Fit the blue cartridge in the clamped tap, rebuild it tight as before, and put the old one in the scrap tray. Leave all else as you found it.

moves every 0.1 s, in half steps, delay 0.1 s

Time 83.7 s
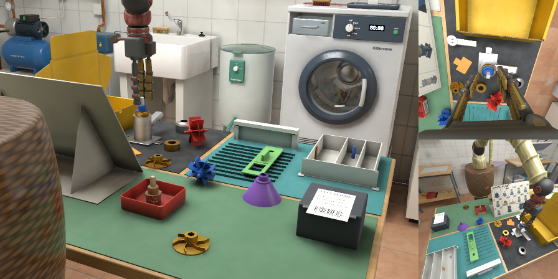C520 R449584581500600500523500597048e427460491

R511454485500418498500
R514480482497398497500
R516494482497390497500
R514496482497388497500
R514496480497388497500
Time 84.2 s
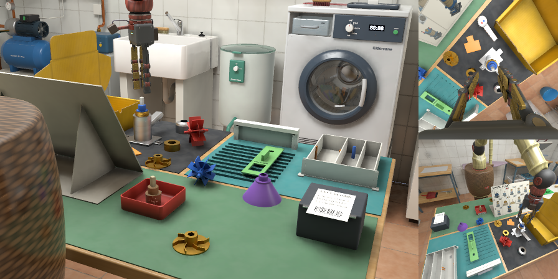C520 R452578577501600500440500580057e428455488

R514498480497388497500
R514502480497388497500
R514502480495388497500
R514504482495388497500
R512508483495390497500
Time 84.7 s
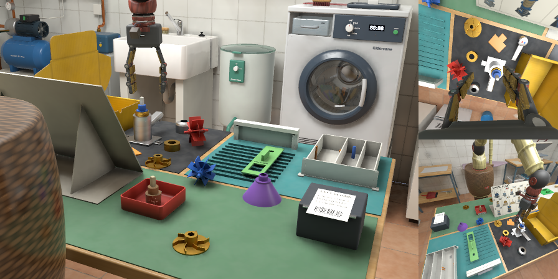C520 R456579573502600499400502492076e430453487

R512510481497390497500
R514514480498388499500
R514518480496388499500
R512536483495398497500
R511556487495412497500
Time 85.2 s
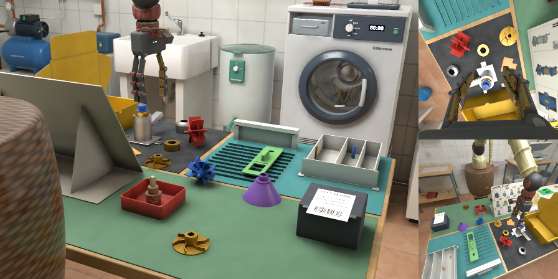C520 R459585569503600499451501413076e431454486

R507576488498438499500
R503582495500470500500
R499574496
R500554498
R500528498
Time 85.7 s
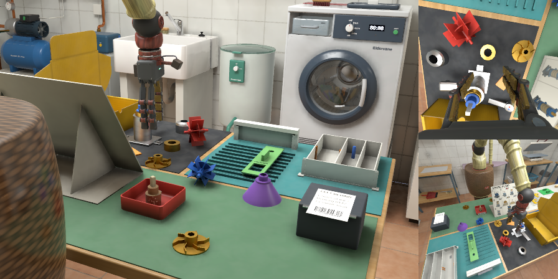C520 R460604568503600499477500403076e433467491

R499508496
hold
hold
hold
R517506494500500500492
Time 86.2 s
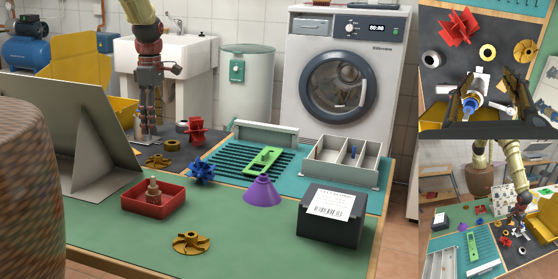C520 R460606568504600499477500403076e433468491

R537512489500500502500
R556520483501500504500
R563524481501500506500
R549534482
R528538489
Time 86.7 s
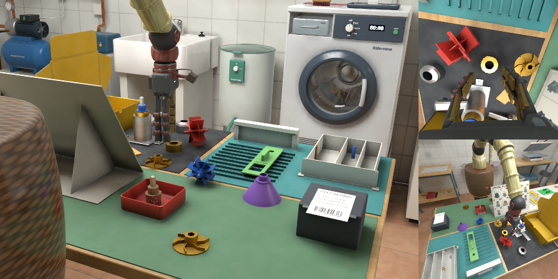C520 R473612565500600499477499403068e442474490

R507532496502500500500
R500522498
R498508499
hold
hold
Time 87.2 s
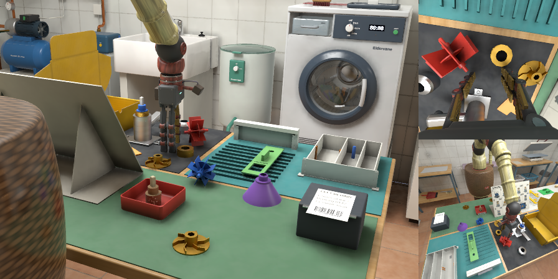C520 R474618564500600500477500403068e443478490

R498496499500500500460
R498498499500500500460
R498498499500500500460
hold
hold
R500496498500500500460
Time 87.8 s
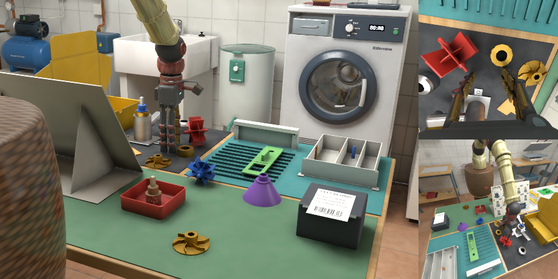C520 R474618564500600500477500403063e443479490

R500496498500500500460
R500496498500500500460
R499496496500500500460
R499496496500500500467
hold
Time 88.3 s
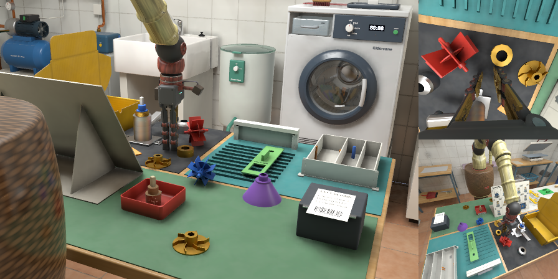C520 R474618564500600500477500403025e443479490

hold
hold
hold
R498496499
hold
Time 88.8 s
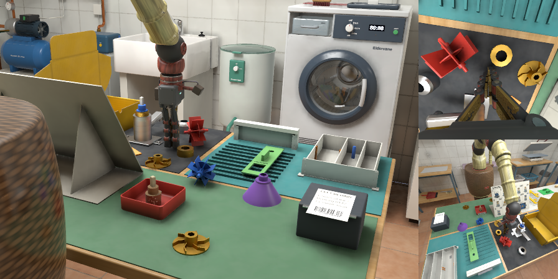C520 R474618564500600500477500403000e443479490

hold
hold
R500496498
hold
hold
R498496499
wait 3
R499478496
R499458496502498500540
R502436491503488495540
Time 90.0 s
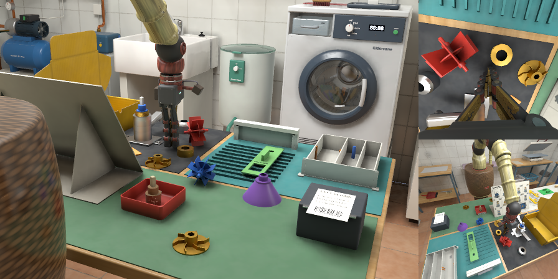C520 R474616564500600500477500403000e443475490

R503432479503472493540
R506450464505446486540
R511476450506426480540
R512496444503420477540
R511498452501426477540
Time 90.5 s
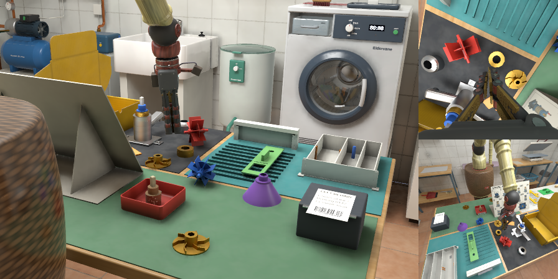C520 R476605556509599507519505402009e440459483

R508500463500444482540
R505500476499464488540
R501498487498484492540
R499496496499496496537
R500494498500500500500
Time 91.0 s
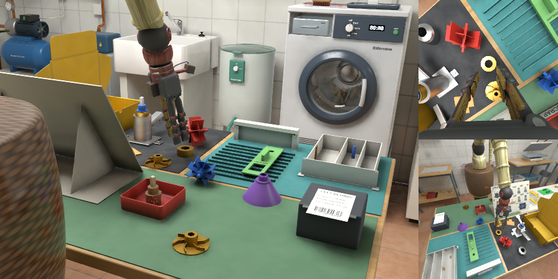C520 R477606550518598512554500416053e439456480

R500496498
hold
hold
hold
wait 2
R509502502495500505492
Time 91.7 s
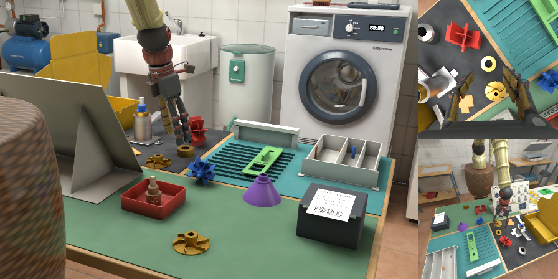C520 R477606550518598511554500416076e439456480

R518512508491500512500
R532524515486500520500
R537534516483500524500
R526538513488500519500
R511536504496500511500
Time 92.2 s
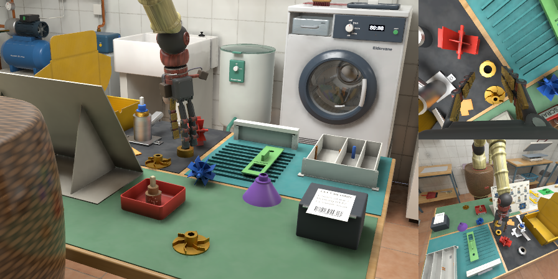C520 R483611553505600502553499416068e447466484

R500526498
R497514497
R497506497
hold
R500498500
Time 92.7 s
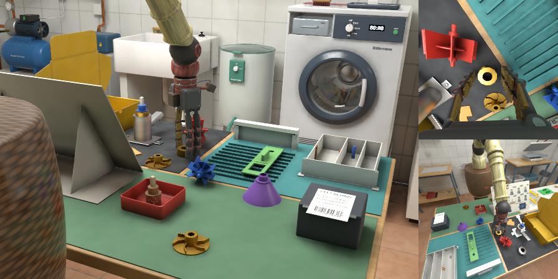C520 R484618553500600500554500416068e450474486

R498498500500500500460
R498496499500500500460
R497496497500500500460
hold
R500496498500500500460
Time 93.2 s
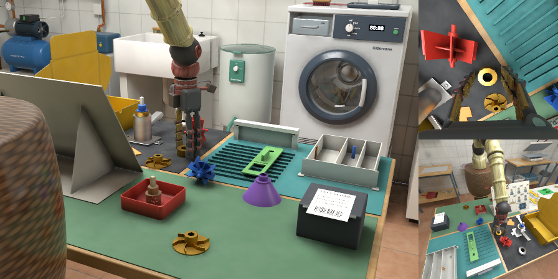C520 R484618554500600500554500416064e450474486

R500496498500500498460
R498496499500500498460
R497496497500500500490
R498496499500500500490
R500496498500500500490
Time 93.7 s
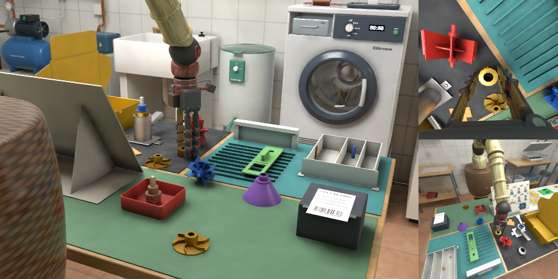C520 R484618554500600500553500415048e450474486

R498496499
hold
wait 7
R496482499
R496464499
R498436499
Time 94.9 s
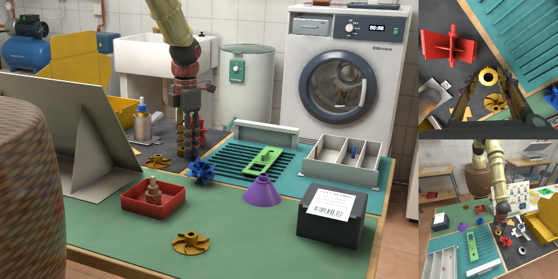C520 R484617553500600500553500415048e450474486

R499416496
R500404498
R498404499
R494404501
R489406507498496500500
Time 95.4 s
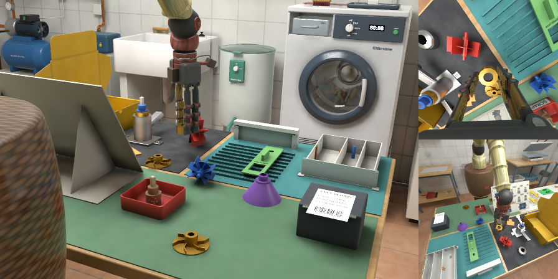C520 R484595553500600500553500415048e447455480

R474414519498488500500
R454426533500480500500
R432448551500472500500
R418468562500466500500
R411484568500462500500
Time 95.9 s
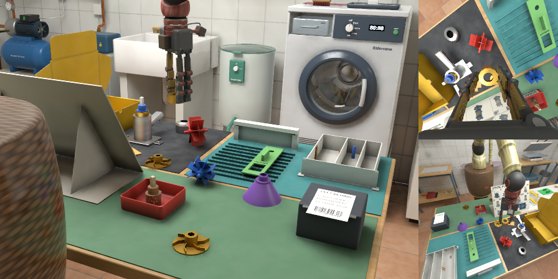C520 R474578562500600500566500425048e438449482

R413488568500462500500
R415490567500462500500
R418498560500464500500
R441520545502474501500
R467544524502486501500
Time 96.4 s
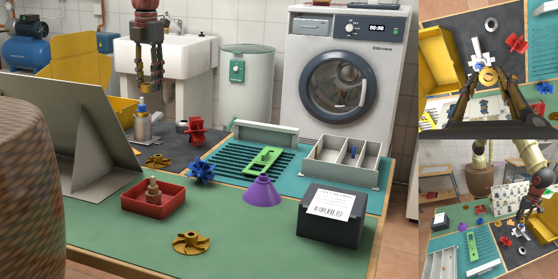C520 R452577580501600499587499451048e427457491

R491548506502494501500
R500534500
R503514497
R501502496
hold
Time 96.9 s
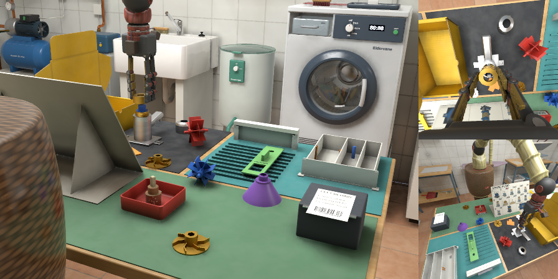C520 R449587582500600500589500455048e427462493

hold
hold
hold
R503496497
hold
hold
